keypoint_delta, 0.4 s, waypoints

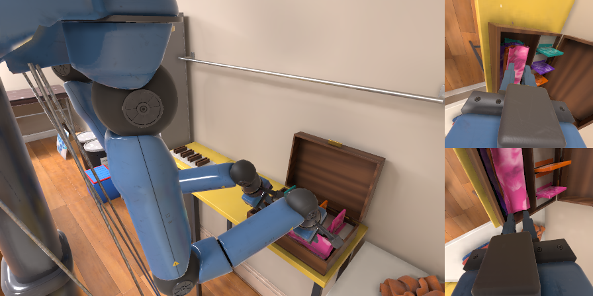R 286 574 579, 42 82 39, 61 -57 55, 19. L 156 574 719, 42 82 39, 61 -57 56, 20. Base. Camera 693, 0 44 90, 100 -1 0

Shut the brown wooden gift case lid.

R503481509493505498508497499 L481489507501497502502498502 B501500500
